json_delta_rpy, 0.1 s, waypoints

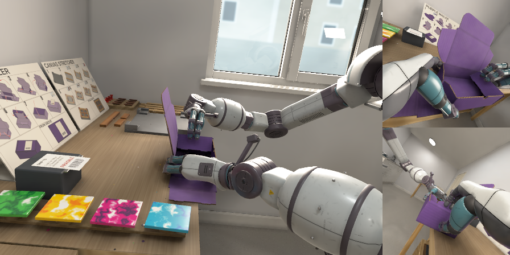R 759 -100 899, 6 71 -70, 4 70 71, 51, tips 21 20 153, 30 91 154, 6 93 154. L 756 96 867, 6 -85 -53, -100 -2 -8, 119, tips 22 15 150, 32 -139 147, 6 -135 152. Base. Camera 798 867 1227, -2 -96 -28, -99 -1 10

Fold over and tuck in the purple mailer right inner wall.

{"right": {"position": {"x": 0.3, "y": 2.0, "z": 0.4}, "rotation": {"roll": 1.0, "pitch": -0.2, "yaw": 0.0}, "grip": 0.44, "thumb": {"thumb_x": 0.9, "thumb_y": 0.7, "thumb_z": 0.6}, "index": {"index_x": 0.0, "index_y": 1.3, "index_z": 1.0}, "middle": {"middle_x": 0.0, "middle_y": 0.4, "middle_z": 0.0}}, "left": {"position": {"x": -0.1, "y": 0.0, "z": -3.7}, "rotation": {"roll": -0.2, "pitch": 0.1, "yaw": 0.0}, "grip": 0.98, "thumb": {"thumb_x": -5.3, "thumb_y": -14.4, "thumb_z": 2.5}, "index": {"index_x": -0.2, "index_y": 3.9, "index_z": 1.6}, "middle": {"middle_x": -1.2, "middle_y": 11.0, "middle_z": 1.8}}, "base": {"forward": 0.7, "left": -0.3, "turn_left": 0.0}}
